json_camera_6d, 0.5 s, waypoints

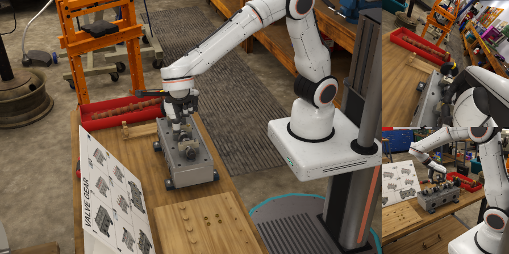R -50 3 1439, 4 83 56, -2 -56 83, 0, tips 22 53 155, 26 78 157, 9 63 97, -14 59 86, -30 57 78. Base. Camera 958, -5 -83 -56
{"arm": {"position": [-0.050, 0.003, 1.439], "rotation": [-0.999, 0.046, 0.008, -0.018, -0.558, 0.830], "gripper": 0.000, "thumb": [0.022, 0.053, 0.155], "index": [0.026, 0.078, 0.157], "middle": [0.009, 0.063, 0.097], "ring": [-0.014, 0.059, 0.086], "little": [-0.030, 0.057, 0.078]}, "base": [0.000, 0.000, 0.000]}

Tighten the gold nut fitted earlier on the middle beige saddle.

{"arm": {"position": [-0.051, 0.007, 1.436], "rotation": [-0.688, -0.375, 0.621, 0.724, -0.418, 0.550], "gripper": 0.000, "thumb": [0.026, 0.064, 0.150], "index": [0.028, 0.065, 0.150], "middle": [0.009, 0.063, 0.093], "ring": [-0.014, 0.060, 0.083], "little": [-0.031, 0.058, 0.076]}, "base": [0.000, 0.000, 0.000]}
